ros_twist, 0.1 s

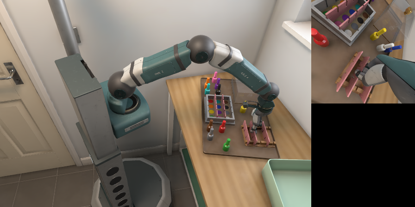R 552 -362 48, -33 -48 -81, 65 51 -57, 0, tips 36 53 116, 21 47 120, 5 41 64. Base. Camera -179 -677 908, 36 61 -71, 85 -52 -2

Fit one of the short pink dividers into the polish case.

twist: {linear: {x: 0.000, y: 0.000, z: 0.000}, angular: {x: 0.00, y: 0.00, z: 0.00}}
gripper: {position: 0.000}
thumb: {thumb_x: 0.000, thumb_y: 0.000, thumb_z: 0.000}
index: {index_x: 0.000, index_y: 0.000, index_z: 0.000}
middle: {middle_x: 0.000, middle_y: 0.000, middle_z: 0.000}
cmd_vel: {linear: {x: 0.000, y: 0.000}, angular: {z: 0.00}}
